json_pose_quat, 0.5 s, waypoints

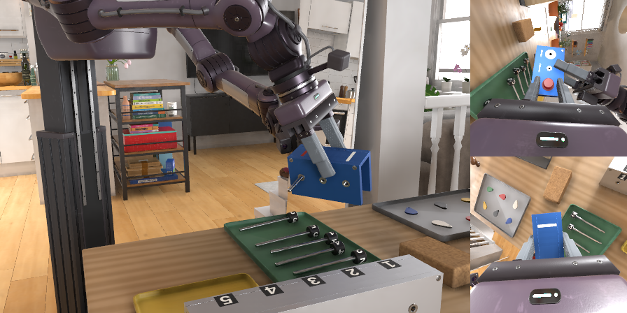R 736 -214 144, 41 20 -89, -9 -96 -26, 53. L 691 -163 133, 62 -76 -20, -1 -26 97, 34. Camera 935 -895 303, -48 85 -21, 88 48 -2
{"right": {"position": [0.736, -0.214, 0.144], "rotation": [0.119, -0.970, 0.072, -0.201], "gripper": 0.053}, "left": {"position": [0.691, -0.163, 0.133], "rotation": [0.578, 0.749, 0.196, 0.260], "gripper": 0.034}}

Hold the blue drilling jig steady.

{"right": {"position": [0.732, -0.218, 0.145], "rotation": [0.133, -0.969, 0.066, -0.199], "gripper": 0.043}, "left": {"position": [0.688, -0.119, 0.155]}}
